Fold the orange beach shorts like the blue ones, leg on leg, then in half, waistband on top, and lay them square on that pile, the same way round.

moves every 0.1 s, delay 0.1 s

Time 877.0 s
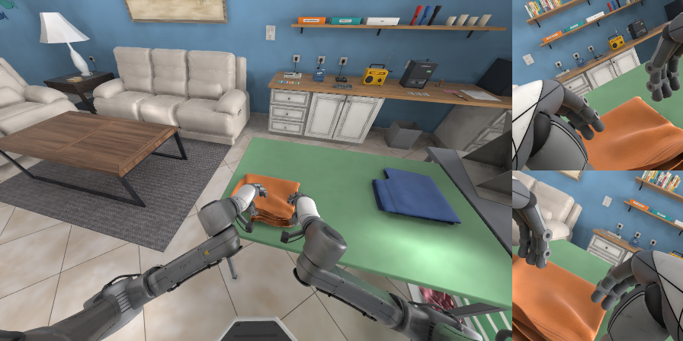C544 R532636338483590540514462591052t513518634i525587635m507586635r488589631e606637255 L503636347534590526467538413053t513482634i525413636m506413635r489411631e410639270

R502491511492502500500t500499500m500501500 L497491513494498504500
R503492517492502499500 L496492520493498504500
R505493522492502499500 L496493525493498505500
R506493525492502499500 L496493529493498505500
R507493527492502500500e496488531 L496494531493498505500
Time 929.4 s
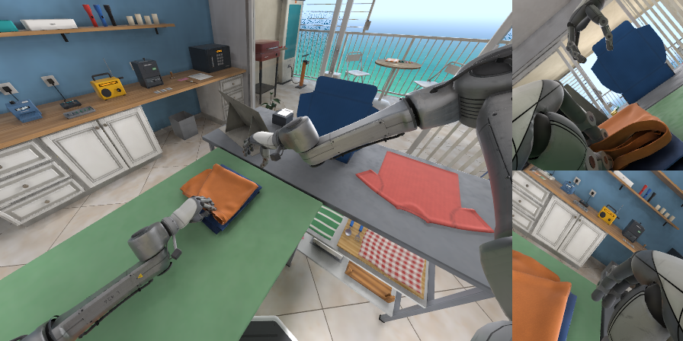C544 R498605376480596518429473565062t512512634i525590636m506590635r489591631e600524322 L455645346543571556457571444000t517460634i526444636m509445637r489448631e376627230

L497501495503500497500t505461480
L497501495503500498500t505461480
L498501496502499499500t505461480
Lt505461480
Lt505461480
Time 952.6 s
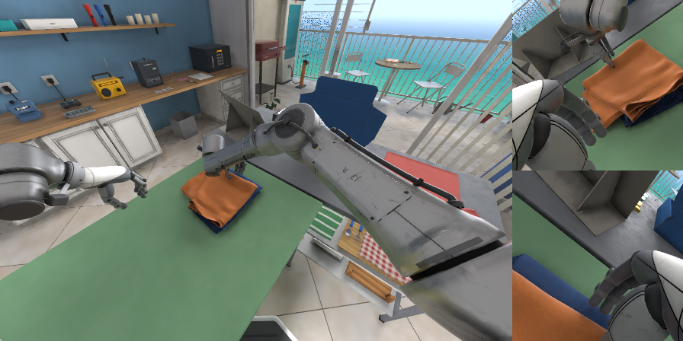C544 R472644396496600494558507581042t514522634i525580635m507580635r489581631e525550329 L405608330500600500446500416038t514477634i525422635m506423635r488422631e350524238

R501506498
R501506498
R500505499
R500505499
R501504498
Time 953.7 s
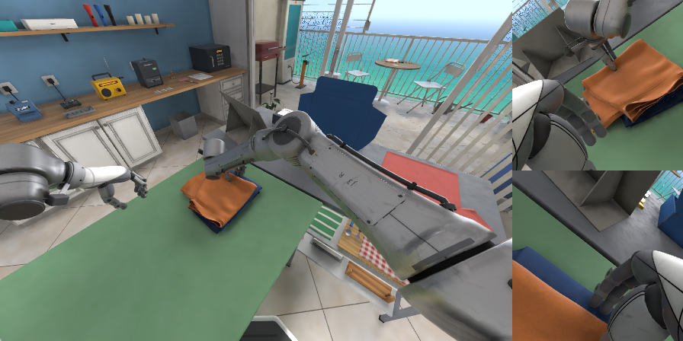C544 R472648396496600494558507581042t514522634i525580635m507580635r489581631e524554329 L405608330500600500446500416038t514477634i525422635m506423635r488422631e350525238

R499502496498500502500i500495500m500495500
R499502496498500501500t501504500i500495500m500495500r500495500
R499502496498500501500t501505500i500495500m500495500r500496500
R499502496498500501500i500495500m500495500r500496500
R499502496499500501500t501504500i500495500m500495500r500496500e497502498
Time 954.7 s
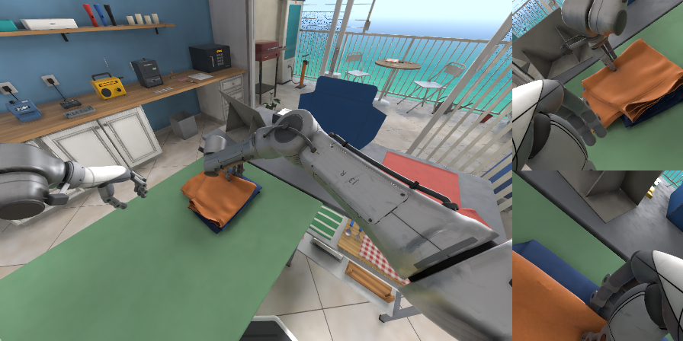C544 R470648393491599487558516580017t516533634i525565636m507566636r489568631e524554329 L405608330500600500445500416038t514477634i525422635m506423635r488422631e350524238

R498501495t501505500i500492499m500494499r500495500
Rt501505500i499492499m500493499r500495500
Rt500502499i499495499r500495500
Ri499498499m499493499r500494500
Rt501510498i499492498m499496498r500493500
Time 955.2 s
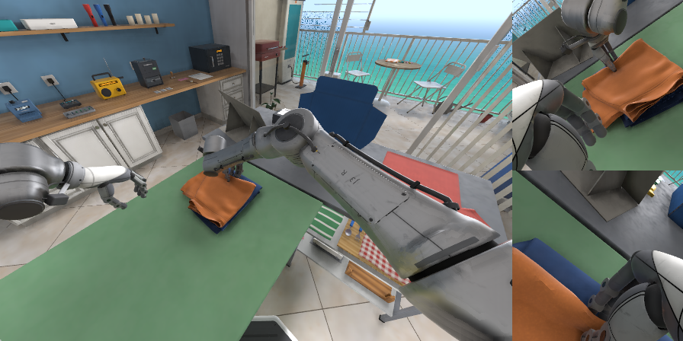C544 R470648393490598486557517580011t516533635i525560637m507562637r489561632e524553329 L405608330500600500446500416038t514477634i525422635m506423635r488422631e350524238

Rt503525492i497485494m499493496r500492499
Rt505538485i496478490m499489494
Rt505540481i495477488m499488493
Rt505538482i497478489r500493497
Rt505536482m500489494r500493497
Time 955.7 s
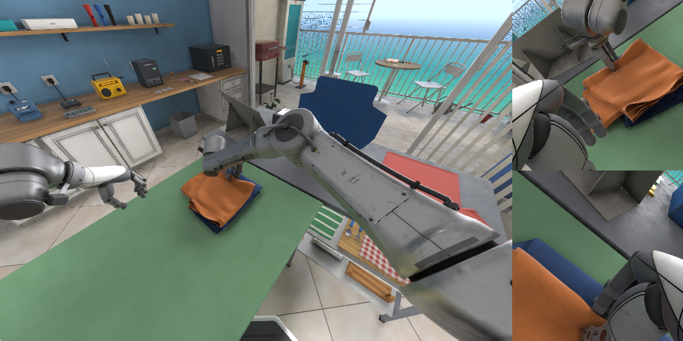C544 R470648392490598486557517580004t517538634i522558636m506560635r489556632e525553329 L405608330500600500446500416038t514477634i525422635m506423635r488422631e350524238

Rt504536482
Rt505536482i496477489m500488494
Rt505536482
R500500497t505536482
R500499497t505536482
R501497497t505536482
R501496498t505536482r501494497
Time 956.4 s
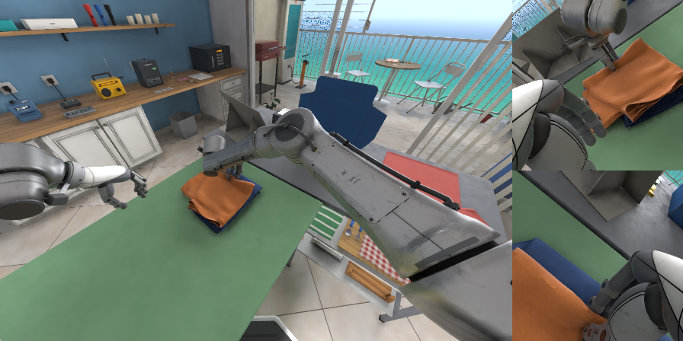C544 R470647392490598486557517580004t517539634i525558636m505560635r488554632e525553329 L405608330500600500446500416038t514477634i525422635m506423635r488422631e350524238

R502496499t505536482m500487494r501494497
R503497500t505537482
R505498502t505537482
R506499503t505537482
R506499504t505537482i495477489
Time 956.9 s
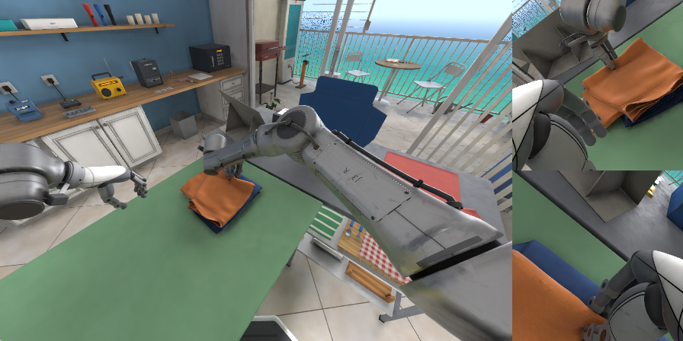C544 R471646393490598486557517580003t517539634i525557636m505559636r489553631e526552329 L405608330500600500446500416038t514477634i525422635m506423635r488422631e350524238

R506499503t505537482
R507499503t505537482i495477489
R507499504t505537482
R506498504t505537482
R505498503t505537482
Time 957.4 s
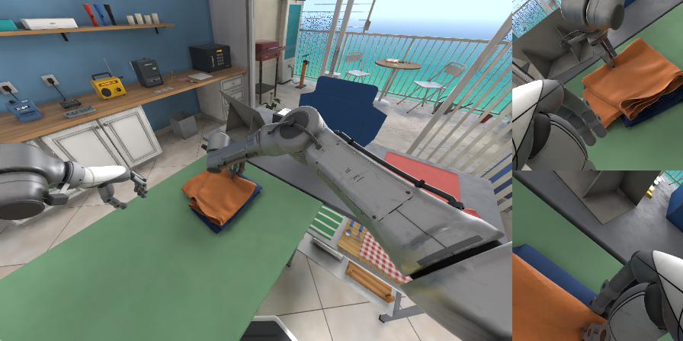C544 R473646395490598486557518580003t517539634i525557636m505559636r489553631e527553330 L405608330500600500446500416038t514477634i525422635m506423635r488422631e350524238

R505499502t505537482
R505499501t505537482i495477489
Rt505537482
Rt505538482
Rt505538482
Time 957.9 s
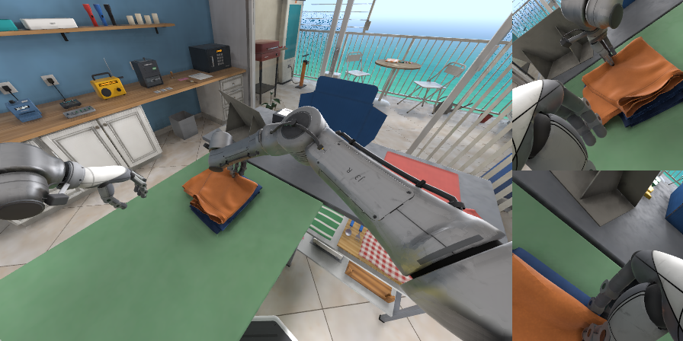C544 R475646397490598486557518580003t517538634i525557636m505559636r489553631e528553330 L405608330500600500446500416038t514477634i525422635m506423635r488422631e350524238

Rt505538482
Rt505538482i494477489
R502499500t505538482
R503499501t505538482m500487494
R504499502t505539481
R504499502t505539481
R505499503t505539481
R505498504t505539481
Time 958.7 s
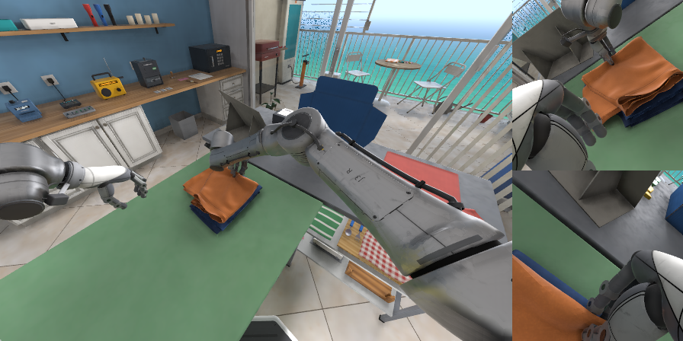C544 R476646398490598485557518580003t516538634i526556636m505559636r489553631e528553330 L405608330500600500446500416038t514477634i525422635m506423635r488422631e350524238

R505499504t505539481
R505500503t505539481
R504500502t505539481
R504499502t505539481
Rt505539481
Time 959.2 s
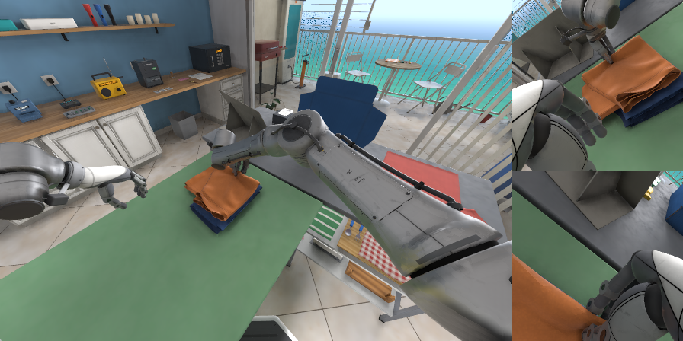C544 R477646400490598485557518580003t516538634i526556636m505559636r489553631e529555330 L405608330500600500446500416038t514477634i525422635m506423635r488422631e350524238

R502499500t505539481
Rt505539481
Rt505539481
Rt505539481
Rt504535484i494481491m501490494r500498499
Rt501517493i498497497m502503498r500509501
Rt498491500i499519501m502516500r500521501
Rt497480500i499528501m501521500r500525501
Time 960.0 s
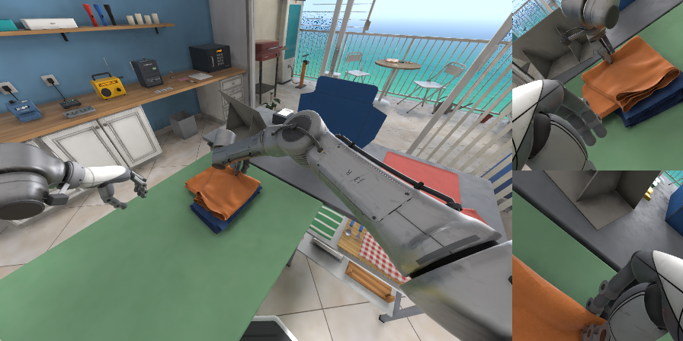C544 R478647400490598486557518580004t516538634i527556636m506560636r489556632e529555330 L405608330500600500446500416038t514477634i525422635m506423635r488422631e350524238

Rt496476500i499520499m500518499r500518499
Rt497484500i499514498m500512499r500511499
R501499498t499495500i499504499m500505500r500506499
hold
Rt500502500
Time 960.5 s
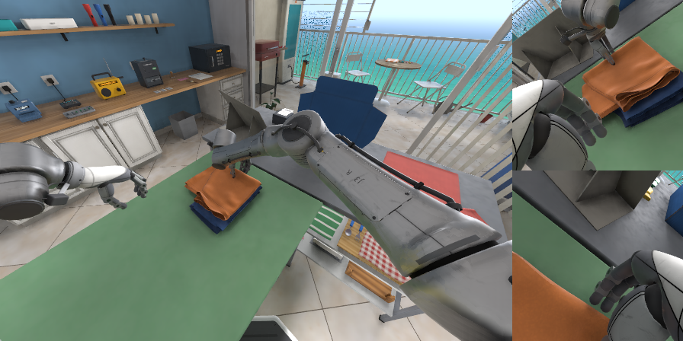C544 R478647400490598486557518580052t513516634i525584635m507584635r489582631e529555330 L405608330500600500446500416038t514477634i525422635m506423635r488422631e350524237

hold
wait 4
R501497498
hold
R502496499
R502494499
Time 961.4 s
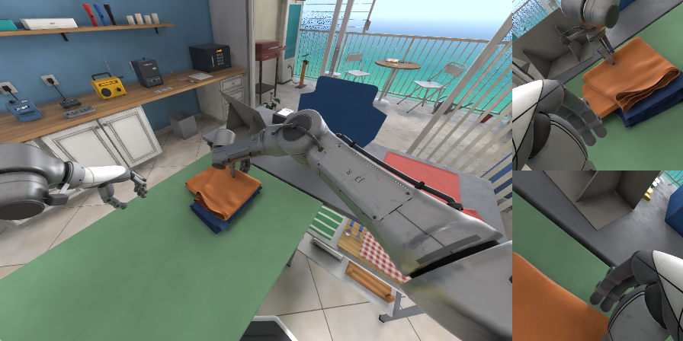C544 R478646400490598486557518580050t513518634i525584636m507584635r489584631e529555330 L405608330500600500446500416038t514477634i525422635m506423635r488422631e350524237

R501489499
R501481497502498499500
R501475496503497499500e501477501
R501473495503496498500e503477500
R502474495504494498500e507479501
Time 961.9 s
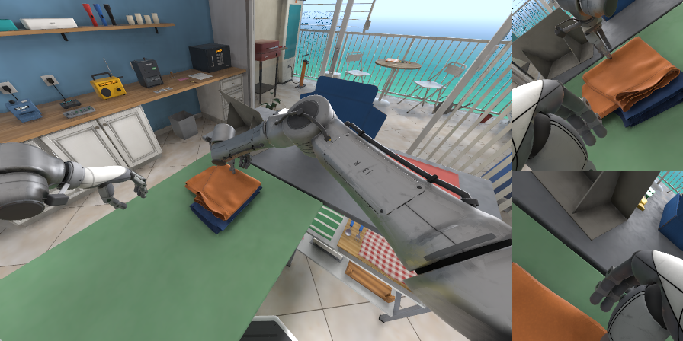C544 R478638400492599489555514582050t513518634i525584636m507584635r489584631e531548331 L405608330500600500446500416038t514477634i525422635m506423635r488422631e350525237

R502478495504490498500e509480501
R504480495503488499500e512479501
R505482493503487499500
R507482491503486499500
R507483490503485499500
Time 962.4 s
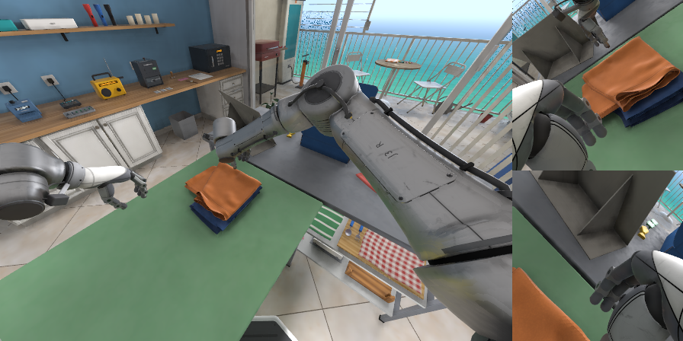C544 R479627397497600494538506592050t513518634i525584636m507584635r489584631e537534331 L405608330500600500446500416038t514477634i525422635m506423635r488422631e350524238

R508485490504485499500
R509486489504484499500
R509487489504484499500e521484498
R510487489504483499500e521485498
R510486488504483500500e525487498
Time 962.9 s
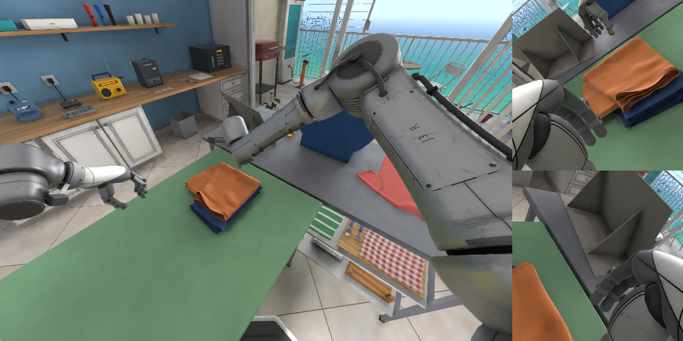C544 R483620393500600502510498600050t513518634i525584636m507584635r489584631e549524331 L405608330500600500445500416038t514477634i525422635m506423635r488422631e350524238

R511487488504483501500e529491498
R510488488504483502500e531495498
R510488488504483503500e533496497
R511488488504483503500
R512490489503484502500
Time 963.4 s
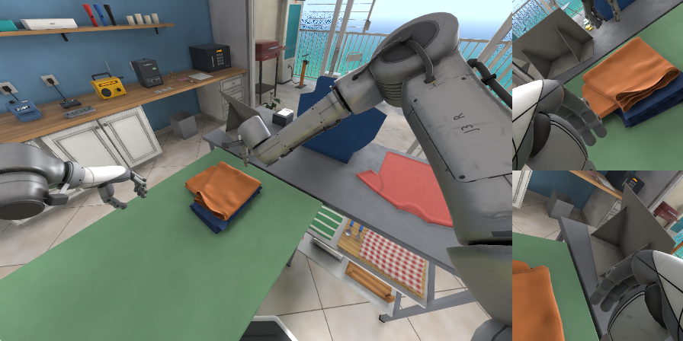C544 R488613387496599510478489597050t513518634i525584636m507584635r489584631e565518329 L405608330500600500445500416038t514477634i525422635m506423635r488422631e350524238

R512490489503484502500
R511491488504484502500
R511492488504485502500
R511493489503486502500
R511493490503486502500
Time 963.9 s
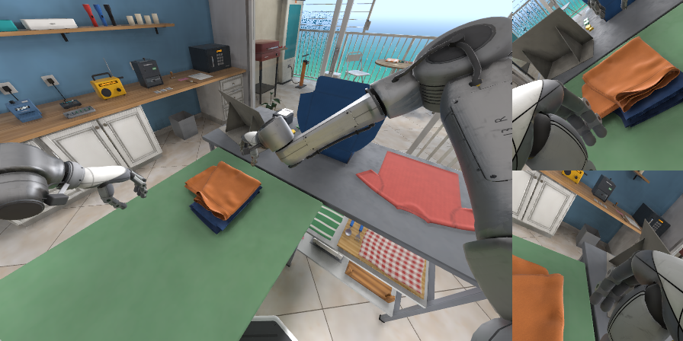C544 R493608381490598516452481585050t513518634i525584636m507584635r489584631e582519327 L405608330500600500446500416038t514477634i525422635m506423635r488422631e349524238

R510494491503487502500
R510495491502488502500
R509496492502489502500
R508497493502490502500
R507497493502491501500
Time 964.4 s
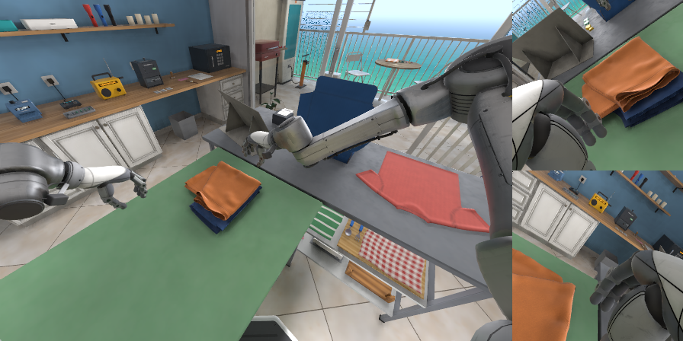C544 R497606377483597518434476571050t513518634i525584636m507584635r489584631e596523323 L405608330500600500446500416038t514477634i525422635m506423635r488422631e349524238

R506498494501494501500
R504498497500497501500
hold
R501499499500500500500
hold
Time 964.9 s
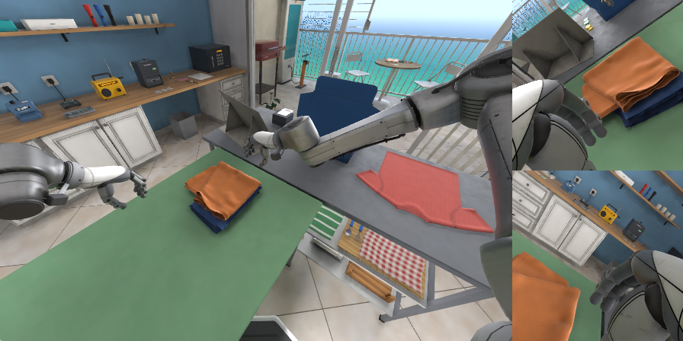C544 R498605375481597518429474566050t513518634i525584636m507584635r489584631e601525321 L404608330500600500446500416038t514477634i525422635m506423635r488422631e349524238

hold
L507500501t500502500i500498500m500497500r500497500
L513501503501500499500
L517502504r500498500
L518503504
L521504505501501499500
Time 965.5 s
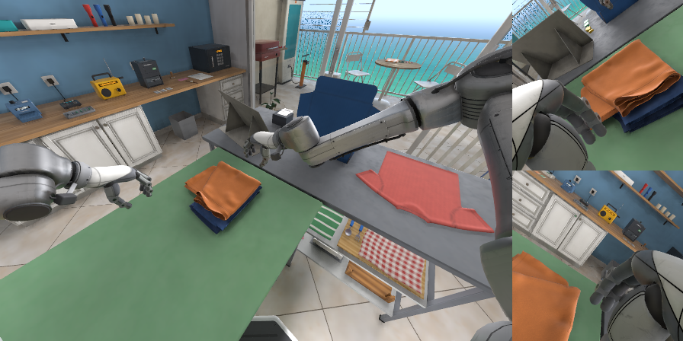C544 R498605375481597518429474566050t513518634i525584636m507584635r489584631e600525321 L409608331501600500446501416042t514478634i525420635m506420635r488419631e349526241

L522505506502501499500
L523506506502501499500
L524508507
L524509508502501499500e502511527
L525510508
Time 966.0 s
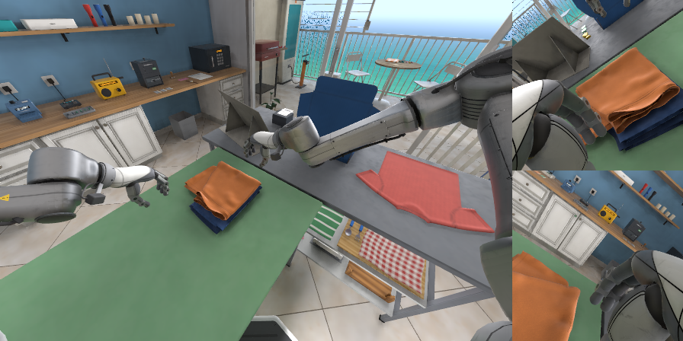C544 R498605375481597518429474566050t513518634i525584636m507584635r489584631e600524321 L420612335502600502444503417043t514478634i525420635m506420635r488419631e349531252

L524511508502501499500
L523513508502501499500
L523514508502501499500
L523514508502502499500
L521514509
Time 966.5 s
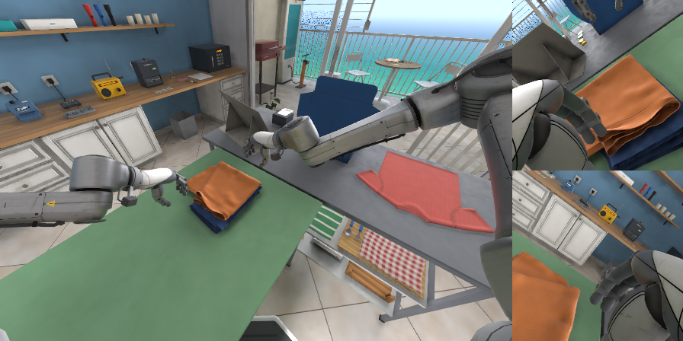C544 R498605375481597518429474566050t513518634i525584636m507584635r489584631e600524321 L432619340503600505443506418043t514478634i525420635m506420635r488419631e351539265

L520515509501501499500
L519514509502501498500
L517515508
L515516508502501499500
L514517508
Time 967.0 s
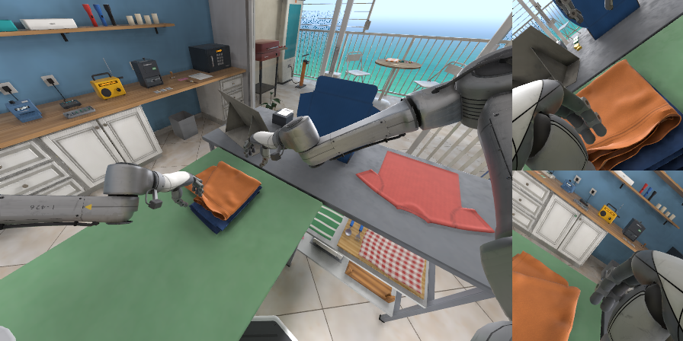C544 R498605375481597518429474566050t513518634i525584636m507584635r489584631e600524321 L442627345506600507441509419043t514478634i525420635m506420635r488419631e354550276

L513517507
L512517506501501499500
L510516505502501499500
L509515504
L508513504
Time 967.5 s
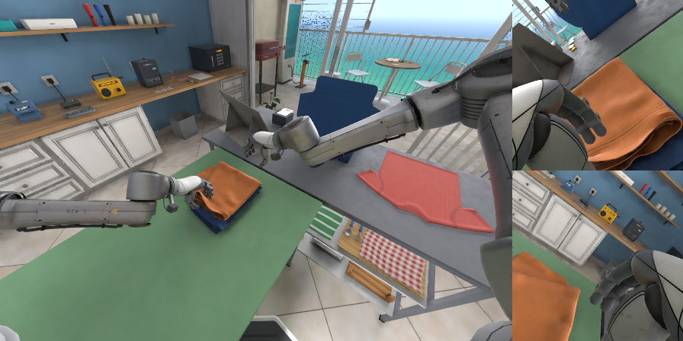C544 R498605375481597518429474566050t513518634i525584636m507584635r489584631e600524321 L449637350507599509440511421043t514478634i525420635m506420635r488419631e357561283

L506511504501500499500
L504506502
hold
hold
hold
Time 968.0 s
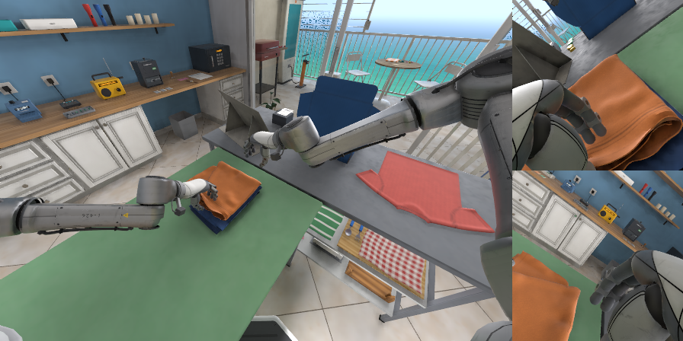C544 R498605375481597518429474566050t513518634i525584636m507584635r489584631e600524321 L451642351508599510440513421043t514478634i525420635m506420635r488419631e359567284

hold
L500499499
L499499499
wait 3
L501502499
L501506499
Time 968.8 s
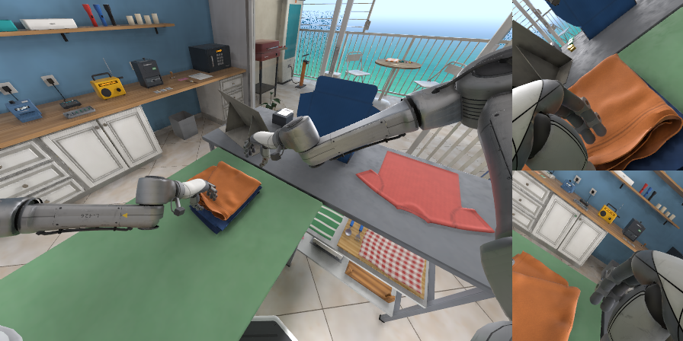C544 R498605375481597518429474566050t513518634i525584636m507584635r489584631e600524321 L451642351508599510440513421043t514478634i525420635m506420635r488419631e359567284

L501508499
L500508499e503502504
L500508499e502502503
L500507499e502506501
L501506498
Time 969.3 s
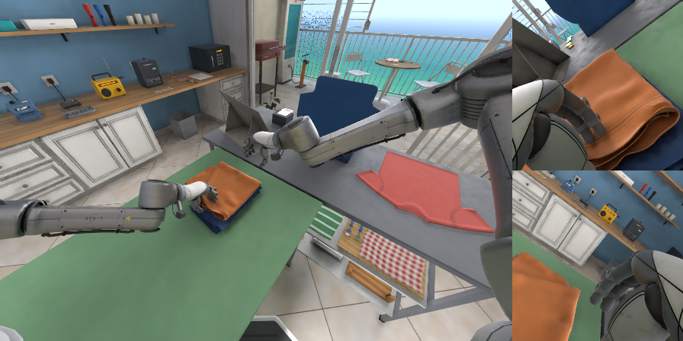C544 R498605375481597518429474566050t513518634i525584636m507584635r489584631e600524321 L451646352508599510440513421043t514478634i525420635m506420635r488419631e360569285

L501505498
L501504499
hold
hold
L501502499t500498500i500501500m500501500r500502500
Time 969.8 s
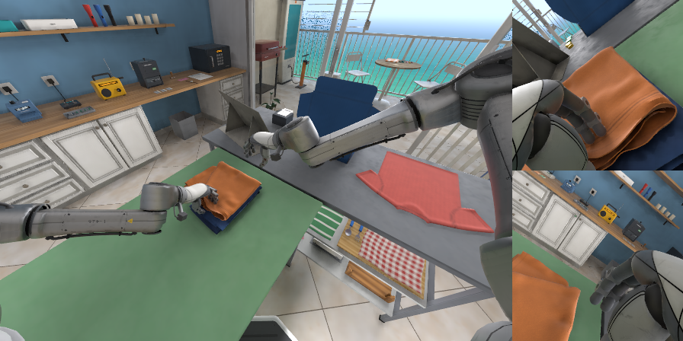C544 R498605375481597518429474566050t513518634i525584636m507584635r489584631e600525321 L451648352508599510440513421042t514478634i525420635m506420635r488419631e360571284

L501502500501500500500t501495500i500504500m500504500r500505500
L502502501
L502501501501500499500t501495500i500504500m500504500r500505500
Lt501496500i500504500m500504500r500505500
L501501500501500499500i500504500r500505500
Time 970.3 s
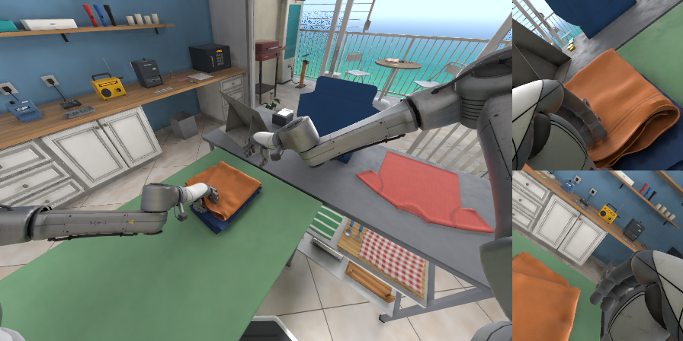C544 R498605375481597518429474566050t513518634i525584636m507584635r489584631e600525321 L451648353510599512441516421032t515473634i525425635m506425634r488425631e360573284

L501501500t501496500m500503501r500505500
L501501500501500500500i500504500m500503501r500505500
Lt501496500m500504500r500505500
L501501500t501496500i500504500m500505500r500506500
L502501500499500501500i500504500r500506500
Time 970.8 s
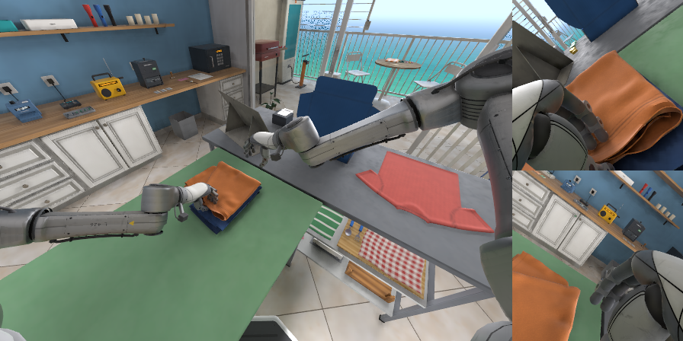C544 R498605375481597518429474566050t513518634i525584636m507584635r489584631e600525321 L452648353511598514441518421023t515468634i525429635m506429635r488432632e360574283

L502500500498500501500t501496500i500504500m500504500r500506500
Lt501496500i500504500m500505500r500506499
L501501499t501496500i500505500m500505500r500507499
Lt501495500i500505500m500505500r500506500
Lt501494500i500506500m500505500r500505500
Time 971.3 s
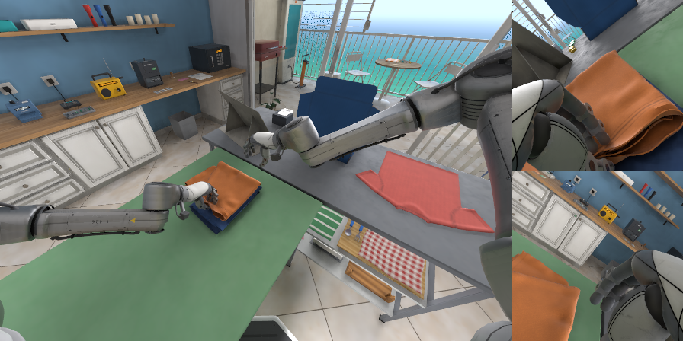C544 R498605375481597518429474566050t513518634i525584636m507584635r489584631e600525321 L452647354510599513441516421015t516465635i525434636m506434636r488441631e360573285

Lt501494500i500506500m500505500r500505500
Lt501493499i500507499m500506499r500506499
Lt501492499i500508499m500506499
L500502499t501497499i500508499m500506499
Lt501496499i499505500m500501500r500499500
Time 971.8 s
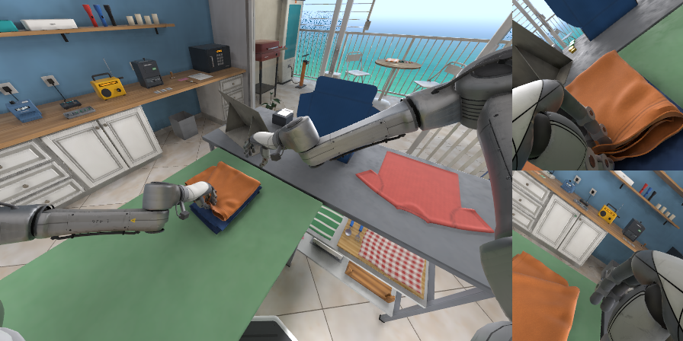C544 R498605375481597518429474566050t513518634i525584636m507584635r489584631e600525321 L452647354510599513441516421007t516462636i526440636m506439636r488447631e360573285

L500502499t502480494i497510496m500506498r501500500
Lt504466486i496517492m499509495
Lt506457479i495522488m499513494r500501500
Lt505460480
L500501499t505461480
L500499499t505462480
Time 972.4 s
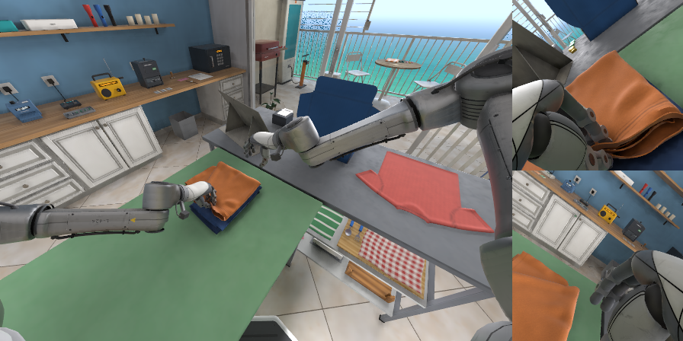C544 R498605375481597518429474566050t513518634i525584636m507584635r489584631e600525322 L452647354510599513441516421001t517457635i526441636m506439636r489447632e360573285

L500498499t505462480
L500496498t505462480
L500495497t505462480
L499494496t505462480
L499495495t505463480
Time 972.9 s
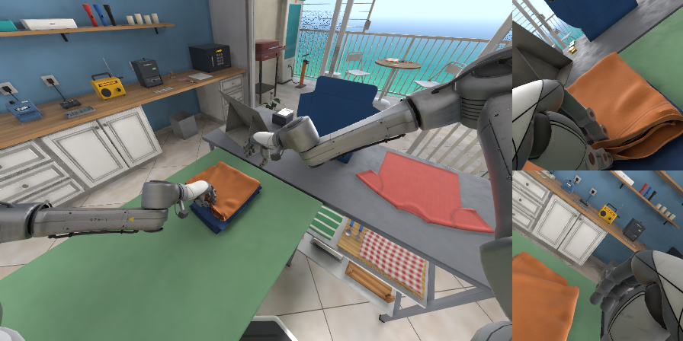C544 R498605375481597518429474566050t513518634i525584636m507584635r489584631e600525321 L452645353510599513441516421000t517457634i526441636m506439636r489446632e360571284

L498496494t505463480r500502499
L498497493t505463480
L499498493t505463480
L499499495t505463480
Lt505463480
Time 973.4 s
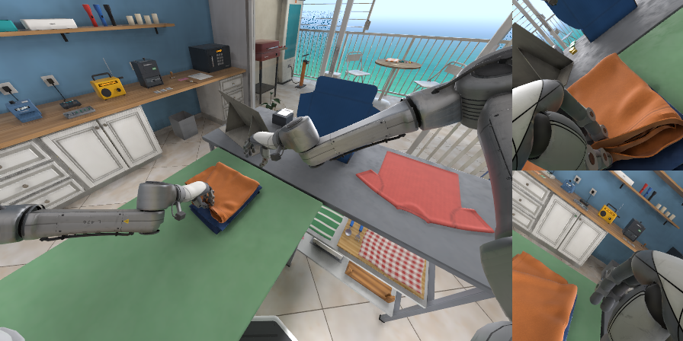C544 R498605375481597518429474566050t513518634i525584636m507584635r489584631e600525321 L451644351510599513441516421000t517456634i526441636m506439636r488447632e359570282

Lt505463480
Lt505463480
Lt505463480
Lt505463480
Lt505463480
Lt505463480
L500499497t505463480
L500499496t505463480
L500500495t505463480
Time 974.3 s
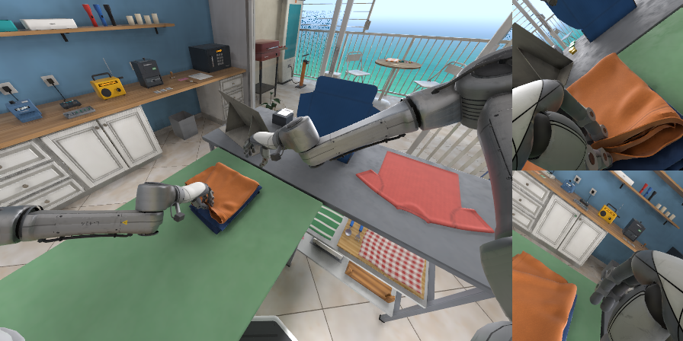C544 R498605375481597518429474566050t513518634i525584636m507584635r489584631e600525321 L451644350510599512441516421000t517456634i526441636m506439636r488447632e358570282

L499501494t505463480
L499502494t505463480
L499503495t505463480
L500503495t505463480
L500504496t505463480
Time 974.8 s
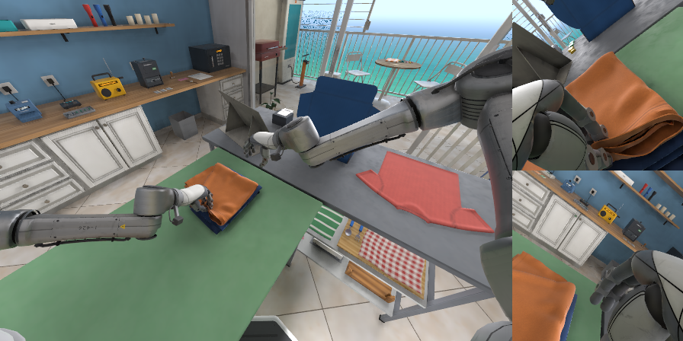C544 R498605375481597518429474566050t513518634i525584636m507584635r489584631e600525321 L450645348510599513441516421000t517456634i526441636m506439636r488447632e358571280

L500504497t505463480
L500503498t505463480r500501500
Lt505463480
Lt505463480
Lt505463480
Lt505463480
Lt504467484i495520491m500510495r500498500
L500501499t500488494i498504497m500498498r500488501
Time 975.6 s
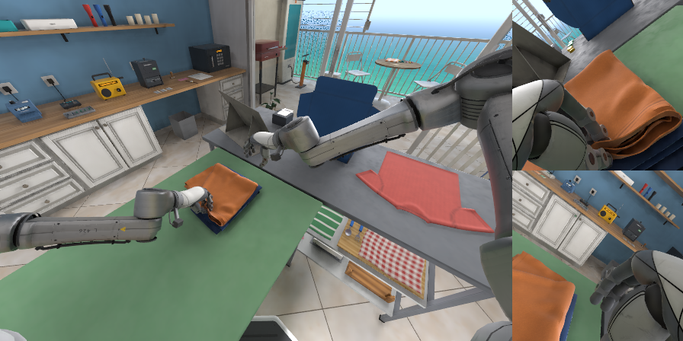C544 R498605375481597518429474566050t513518634i525584636m507584635r489584631e600525321 L450647347510599513441516421000t517457634i526441636m506439636r488447632e357572279

L500502498t497514499i500483500m500484499r500477500
L499501498t496523500i499482500m500486499r500475499
L499500497499500501500t496527500i499479499m500482500
L499500497t497516500i498485498m500491500
L499500497499500501500t499505500i500494499r500497500
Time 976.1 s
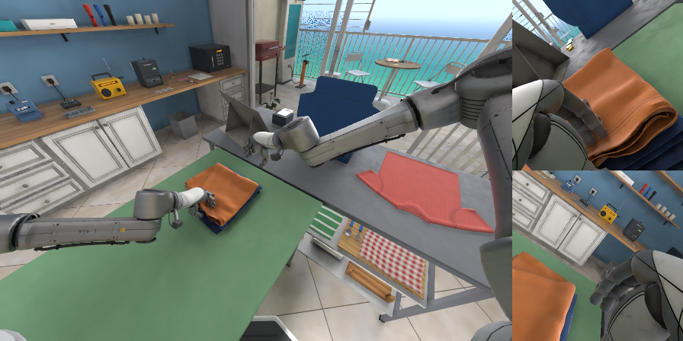C544 R498605375481597518429474566050t513518634i525584636m507584635r489584631e600525321 L450647346509599512441515421043t514479634i525420636m506421635r488420631e357572279

L499499497498500501500t500499500i500501500
L499499497498500502500
L499499497498500502500
L499499497
L499499496499500501500
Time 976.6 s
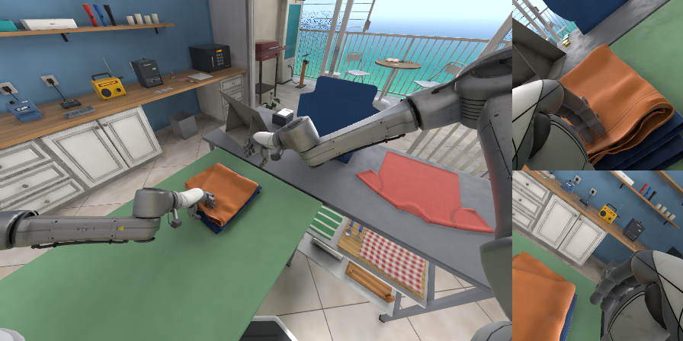C544 R498605375481597518429474566050t513518634i525584636m507584635r489584631e600525321 L448648345507599509440511421046t514480634i524418635m506418635r488418631e357570280

L499499496
L499498497499500501500
L499496497
L499494497
L499490497
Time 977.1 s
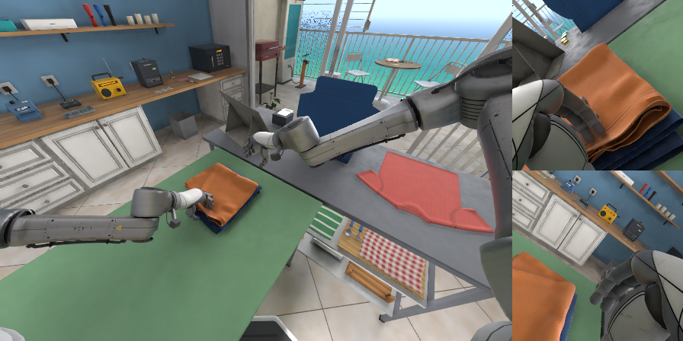C544 R498605375481597518429474566050t513518634i525584636m507584635r489584631e600525321 L448647344506600507440509420046t514480634i524419635m506418635r488418631e357568280

L500486498499500501500
L501481498
L500478498
L499477497499500501500e499479502
L498477496e499478501
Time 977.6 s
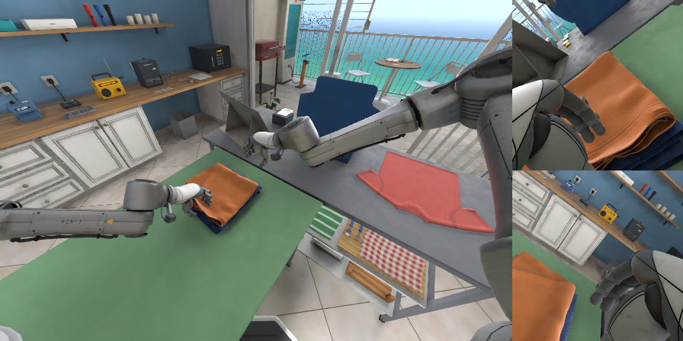C544 R498605375481597518429474566050t513518634i525584636m507584635r489584631e600525321 L447638343505600506440508420046t514480634i524419635m506418635r488418631e356562279

L496477496499499501500e498478499
L494477495499499501500
L491478494499499501500
L487477494499499501500
L483477493498498501500
